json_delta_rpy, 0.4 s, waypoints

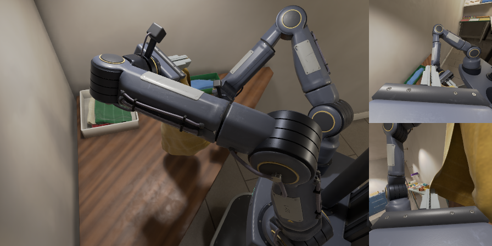R 353 54 251, -28 95 14, 92 31 -23, 2. L 467 71 488, -17 -91 -37, -93 27 -23, 2. Base. Camera 233 518 889, 28 -56 -78, -87 -49 4

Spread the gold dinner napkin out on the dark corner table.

{"right": {"position": {"x": 4.0, "y": -2.2, "z": 1.6}, "rotation": {"roll": -0.5, "pitch": -1.4, "yaw": -0.5}, "grip": 0.03}, "left": {"position": {"x": -0.6, "y": 2.9, "z": -0.7}, "grip": 0.05}, "base": {"forward": 0.1, "left": 0.0, "turn_left": 0.0}}
